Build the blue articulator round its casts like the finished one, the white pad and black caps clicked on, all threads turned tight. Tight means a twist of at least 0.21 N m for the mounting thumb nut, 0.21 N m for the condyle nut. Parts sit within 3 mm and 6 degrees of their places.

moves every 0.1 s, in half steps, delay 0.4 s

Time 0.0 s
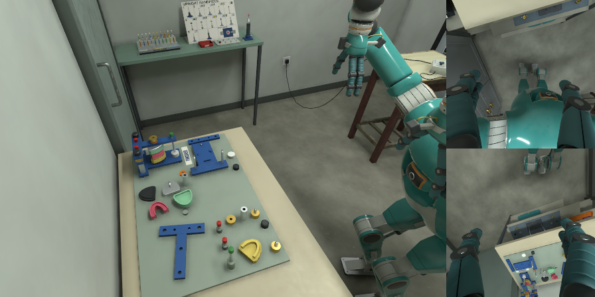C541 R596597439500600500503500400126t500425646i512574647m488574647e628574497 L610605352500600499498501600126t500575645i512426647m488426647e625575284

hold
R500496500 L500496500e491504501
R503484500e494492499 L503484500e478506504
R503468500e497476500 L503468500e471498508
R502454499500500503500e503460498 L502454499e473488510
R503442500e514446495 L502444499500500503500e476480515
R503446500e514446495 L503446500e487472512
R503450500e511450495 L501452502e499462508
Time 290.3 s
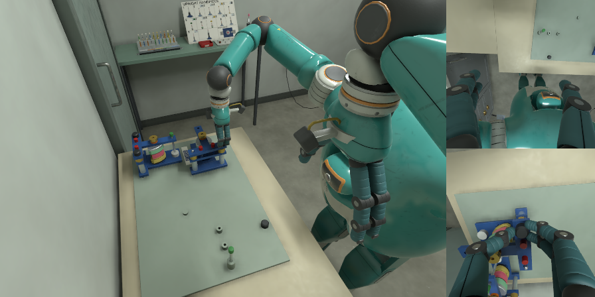C541 R497644425500600499528499404015t500484645i512515646m488517646e535572488 L540575313500600500472500596126t500575645i512426647m488426647e570553255

Rt500498500i500502500m500501500
R500500500t500497500i500503500m500503500
R502484499t500497500i500504500m500504500
R502460499t500495500i500506500m500505500
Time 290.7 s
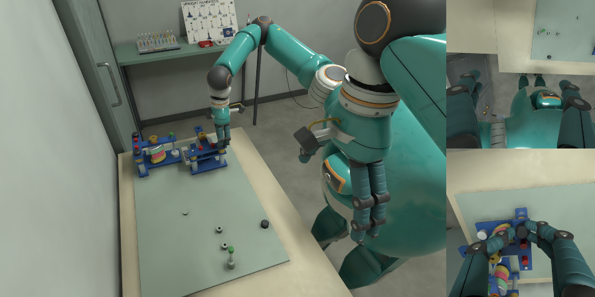C541 R497644425500600499528499404015t500483645i512515646m488517647e535572488 L540575313500600500472500596126t500575645i512426647m488426647e570553255

R510454480m500503500
R525466450t500497500m500502500
R538496423
R542524408e437500447
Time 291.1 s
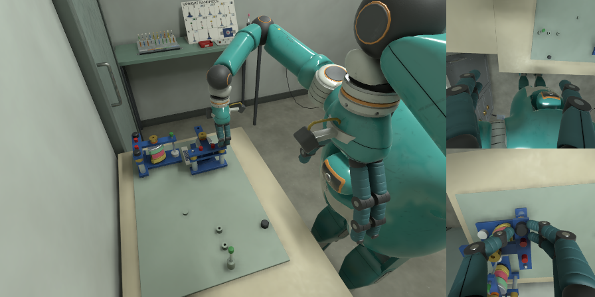C541 R497643425500600499528499404022t500480646i512518646m488520647e535572488 L540575313500600500472500596126t500575645i512426647m488426647e570553255

R546542403
R548548402500498500500
R549550401
R549546401
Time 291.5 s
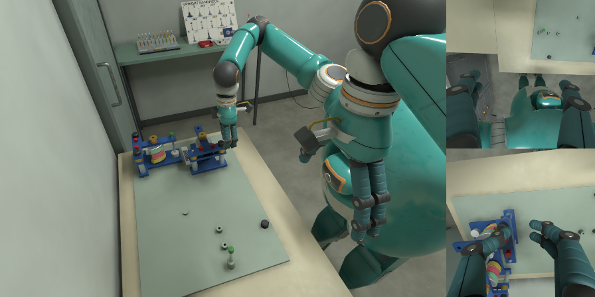C541 R503638413500600500528500404029t500476646i512523647m488523647e530571484 L540575313500600500472500596126t500575645i512426647m488426647e570553255

R548546402e436526391
R549548401e444526385
R548546402
R548544402497498500500
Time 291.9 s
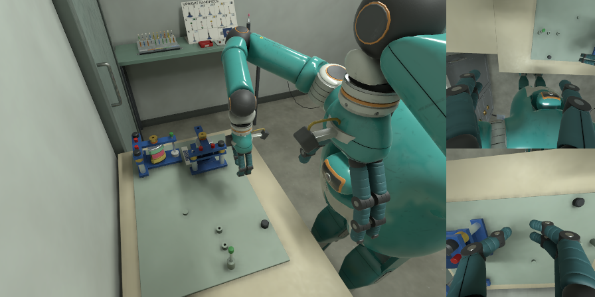C541 R514648392501600501529500404029t500476646i512523647m488523647e514574468 L540575313500600500472500596126t500575645i512426647m488426647e570553255

R541544416
R531540441
R518528467
R508514487
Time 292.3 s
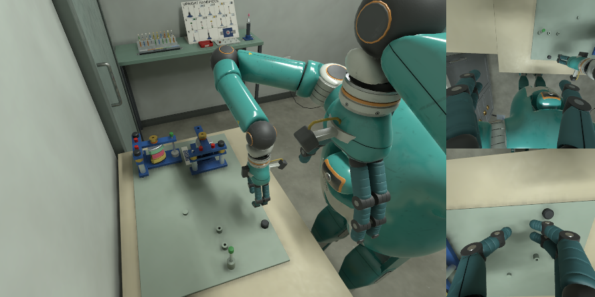C541 R524658371500600501529501404029t500476646i512523647m488523647e501580443 L540575313500600500472500596126t500575645i512426647m488426647e570552255

hold
R500500500500500500500
hold
hold
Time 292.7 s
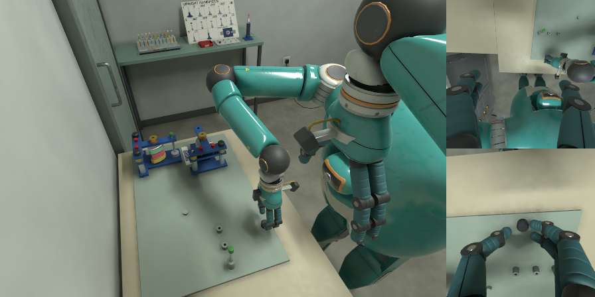C541 R530665360501600500530500405029t500476646i512523647m488523647e498587425 L540575313500600500472500596126t500575645i512426647m488426647e570553255

R497518500
R497536500
R500530500
hold
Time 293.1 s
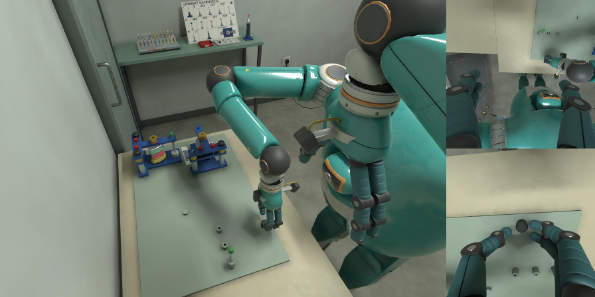C541 R530666360501600500530500405029t500476646i512523647m488523647e498588425 L540575313500600500472500596126t500575645i512426647m488426647e570553255

hold
hold
Rt500505500i500495500m500495500
hold
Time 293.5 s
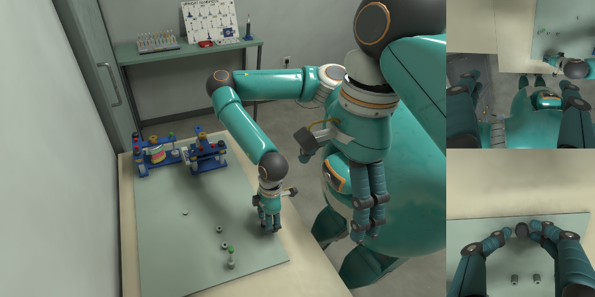C541 R529671360501600500530500405029t500476646i512523647m488523647e498591424 L540575313500600500472500596126t500575645i512426647m488426647e570553255

Rt500505500i500495500m500495500
Rt500505500i500495500m500495500
Rt500505500i500495500m500495500
Rt500501500i500495500m500494500
Rt500503499i500499499m500498499
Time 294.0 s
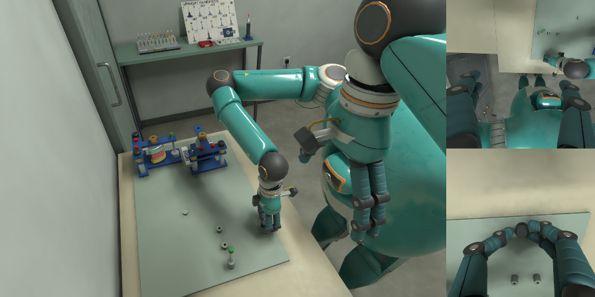C541 R529670360501600500530500405022t500480646i512519647m488519647e498591424 L540575313500600500472500596126t500575645i512426647m488426647e570553255

Rt500507497i500496498m500495498
Rt500512495i500494497m500493497
Rt500512495i500493497m500492497
R498490501i500492498m500491497
